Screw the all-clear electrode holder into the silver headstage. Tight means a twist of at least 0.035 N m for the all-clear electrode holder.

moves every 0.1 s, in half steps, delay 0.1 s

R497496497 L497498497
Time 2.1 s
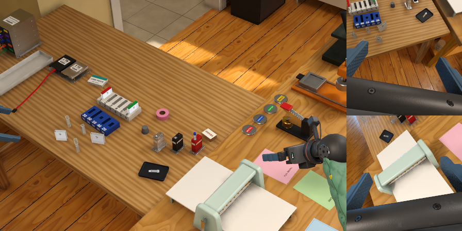C542 R565813548445563555582529549110e614839408 L361807582566564539538516409110e280848470

R498492496 L497492497
R498480496e499484510 L497480497e507484507
R498462496e498468511 L499464499e507468507
R497448497e498456511 L497450497e507456507
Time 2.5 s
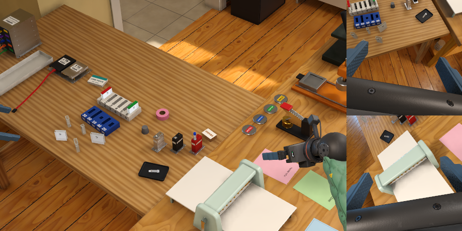C542 R565811548445563555582529549110e614838408 L361805582566564539539516409110e280847471

R497446497e499454513 L497446497e508456510
R498450496e499456513 L497450497e508458510
R500452497e498460511 L499454499e509460508
R499456499e498460511 L499458499e507460507
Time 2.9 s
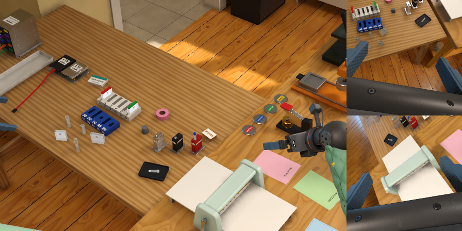C542 R565800548445563555582529549110e614828409 L361794582566564539539516409110e280837471

R497456497e498460511 L497458497e506462505
R498460496e496464510 L497460497e507464504
R498460496e496464510 L498460496e507462504
R497462497e495464509 L497464497e506464503
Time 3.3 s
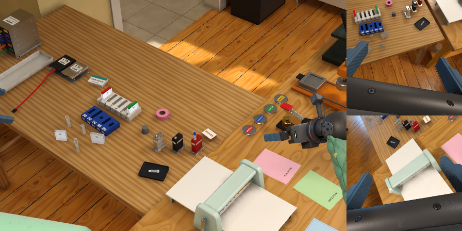C542 R565792548445563555582529549110e614819409 L361786582566564539539516409110e280829471

R497474497e495474509 L497476497e507474501
hold
hold
hold
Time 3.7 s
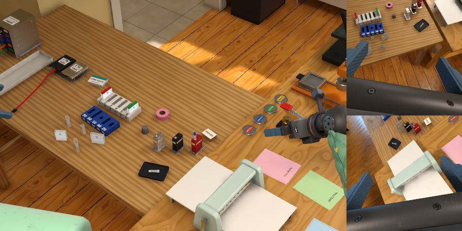C542 R565788548445563555582529549110e614814408 L361782582566564539538516409110e280823470

hold
hold
R482502505494504500500
R464510516489510503496
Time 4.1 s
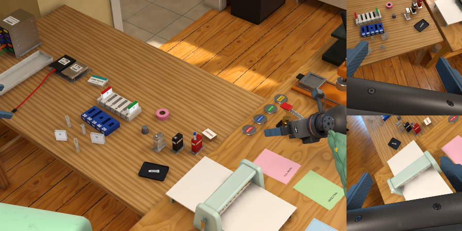C542 R565789548445563555582529549110e614814408 L361782582566564539539516409110e280823470

R448518528482516505500
R438524536478518507493
R427530542472522507500e473514586
R420534546471526509496e461526600
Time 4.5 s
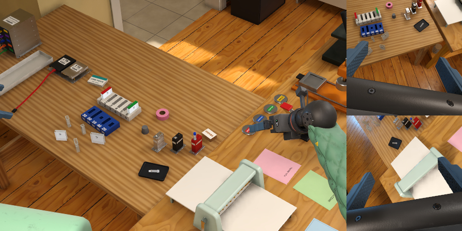C542 R554794555449569551586539534103e613812416 L361782582566564539538516409110e280823470

R417536547471528506500e454532601
R417536547471530506496
R415538547471532506500
R417540547471532506497
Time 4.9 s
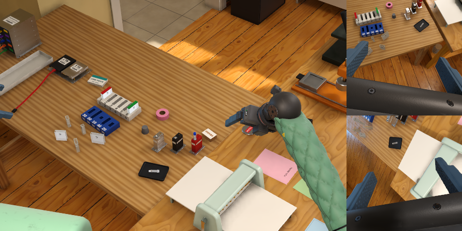C542 R537802566455577545588548505095e605817434 L361782582566564539539516409110e280823470

R419544545471534506500
R420546546472536504495
R422546545473536503500
R424546545472536501496
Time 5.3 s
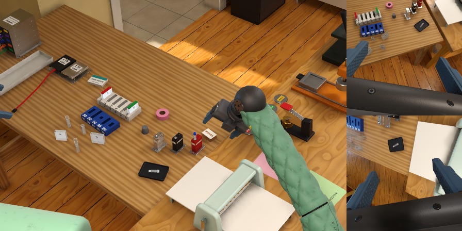C542 R519813576463585537583548473087e593822452 L361782582566564539539516409110e279823470

R426550543473538500500e416526583
R424552542473540500495
R428554540476540500500
R428558540474542498495
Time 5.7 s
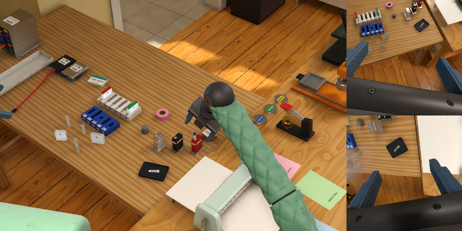C542 R503824586472592528571540442078e577827468 L361782582566564539539516409110e279823470

R433562539476542497500
R435564539477544495495
R437568537478546494500
R441568535480544493494
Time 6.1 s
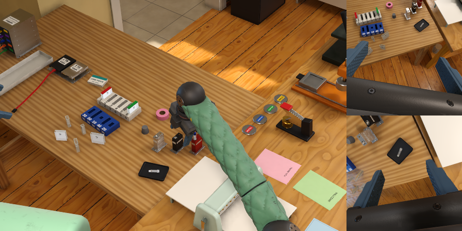C542 R489838595482597518549525416068e560830481 L361782582566564539539516409110e279823470

R444574533480544493500
R449580529483546492494e406520541
R455584526484544491500e407520534
R457586523485542489496e418506534
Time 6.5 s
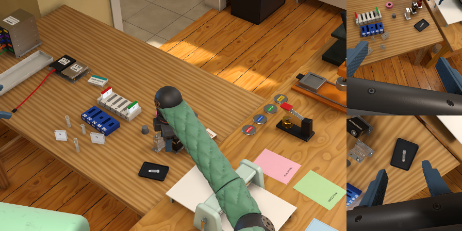C542 R477855602492599508519510402056e543834489 L360782582566564539539516409110e279823470

R470576518490534491500e436496529
R479566514493526493500
R486552506496518496500
R492536503497510497500
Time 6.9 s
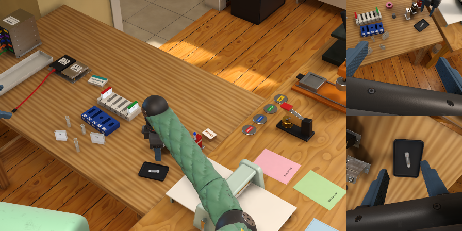C542 R470872606499600501496501400052e531835494 L361782582566564539539516409110e279823470

R496516502
R500504500501502499497
hold
hold
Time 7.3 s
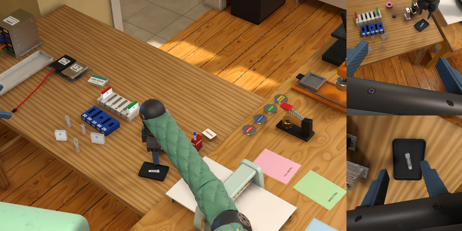C542 R469876606501600500493500400049e527836494 L360782582566564539539516409110e279823470

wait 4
R504494496
R504492496
hold
hold
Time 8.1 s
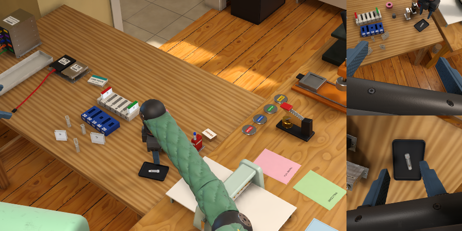C542 R469875606501600500493500400049e528836494 L361782582566564539539516409110e279823470

hold
R493512496499500501490
R486528495499500501476
R481542494
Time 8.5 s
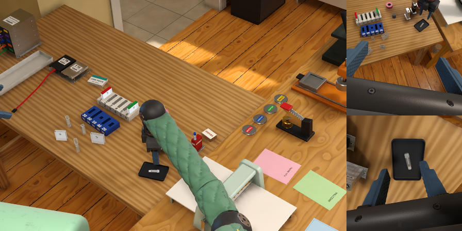C542 R468877606500600500493500400043e528836494 L361782582566564539539516409110e279823470

R484546494501500501491
R487546494
R493540496
R497528497
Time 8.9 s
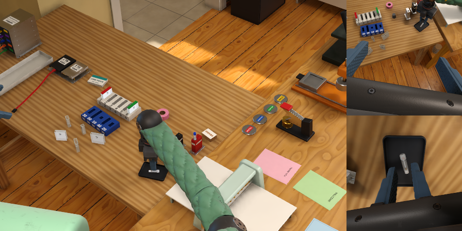C542 R465887605500600500493500400023e525840493 L361782582566564539539516409110e279823470

R500520497
R503508497500500500500
hold
hold
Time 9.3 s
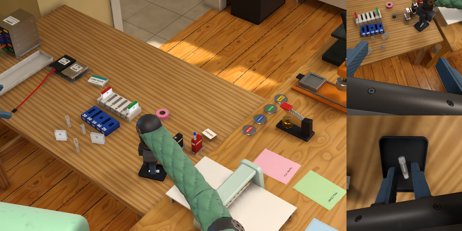C542 R464891605500600500493500400023e524841492 L361782582566564539539516409110e279823470

hold
R501500499
R503504500
R503506500
R501506499
R500504497
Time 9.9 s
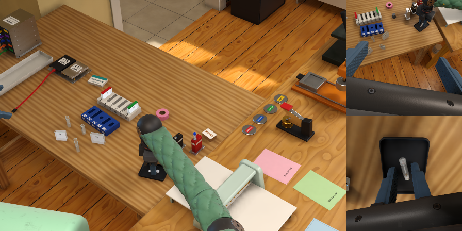C542 R465892605500600500493500400023e523841492 L361782582566564539539516409110e279823470

R500502497
R501500499
R503500497
R503500497
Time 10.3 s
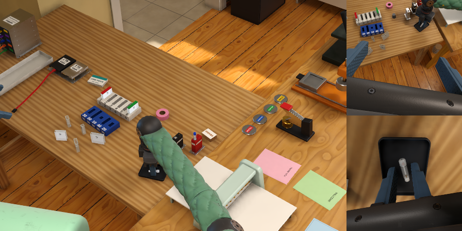C542 R464893605500600500493500400023e523842492 L361782582566564539539516409110e279823470

hold
R501502499
hold
R500504497
R503498497
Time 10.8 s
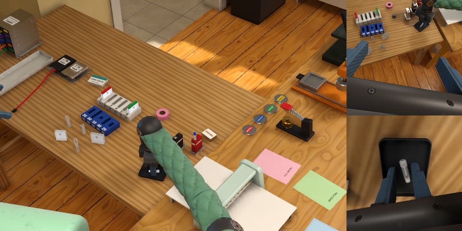C542 R465894606500600500493500400023e523842492 L361782582566564539539516409110e279823470

hold
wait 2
R500498497
hold
R500496497
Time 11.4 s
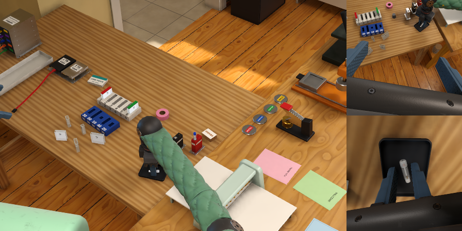C542 R465894605500600500493500400023e523842492 L361782582566564539539516409110e279823470

hold
R501496496500500500497
R500496494500500500496
hold
hold
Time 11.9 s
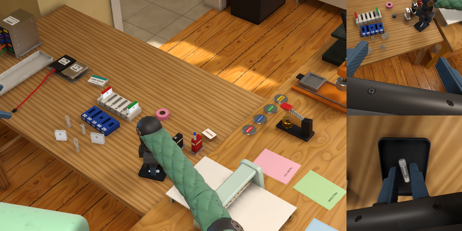C542 R464893605500600500493500400019e523842492 L360782582566564539539516409110e279823470

R501498496500500500497
hold
R503498497500500500497
hold
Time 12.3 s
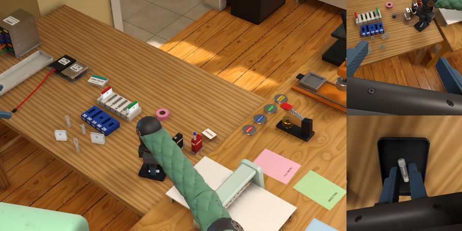C542 R464893605500600500493500400013e523842492 L360782582566564539539516409110e279823470

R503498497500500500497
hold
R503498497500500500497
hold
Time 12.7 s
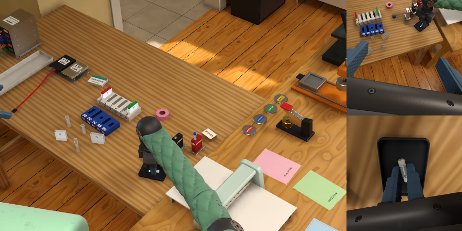C542 R464893605500600500493500400009e523842492 L361782582566564539539516409110e279823470

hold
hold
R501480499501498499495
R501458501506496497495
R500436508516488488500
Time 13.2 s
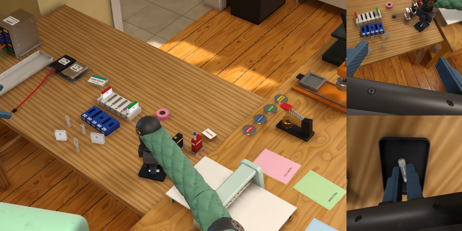C542 R464891605501600501494501400008e524842492 L361782582566564539539515409110e279823470

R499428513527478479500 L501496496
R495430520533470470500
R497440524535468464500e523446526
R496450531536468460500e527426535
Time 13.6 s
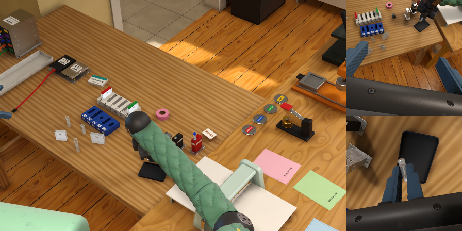C542 R464878609516596522512520403009e529837494 L361782582566564539539516409110e279823470

R498456536536468457500e525406544
R495466536533468454500e508396551
R495468538532470453500e493388553
R492476539530474452500e467396554
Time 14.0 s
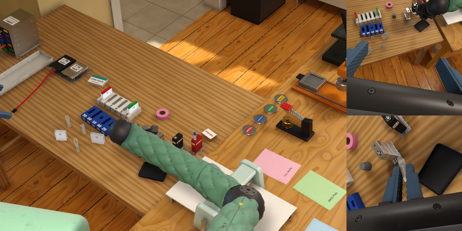C542 R462870616536578551543534417008e536817502 L361782582566564539539516409110e279823470

R493480540529476448500e447400552 L501496496
R493486540526478445500e423410552
R495488541526482445500e401420550
R495496538524486444500e379436544
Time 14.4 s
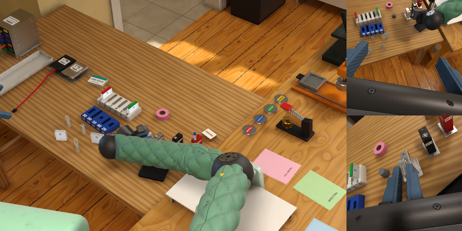C542 R461867626550548572569528433008e529795512 L360782582566564539539516409110e279823470

R495496538524490444500e370468533
R496500534520492448500e378506522
R494504527516496455500e389526510
R495506523514498467500e400532504
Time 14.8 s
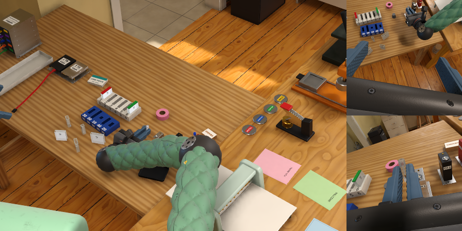C542 R460867634556513581581509442008e508784519 L360782582566564539538515409110e279823470

R495504517510500477500e416540500 L504496498
R499504507505500488500e446536497
R499502499
hold
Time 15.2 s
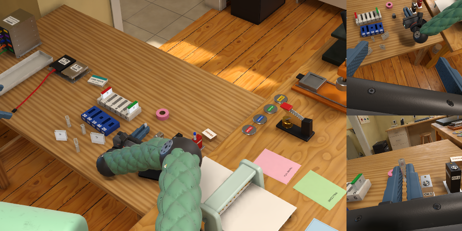C542 R459868638557499582582500443008e494786520 L361783582566564539539515409110e280823470

hold
L503496497
hold
hold
R501500496
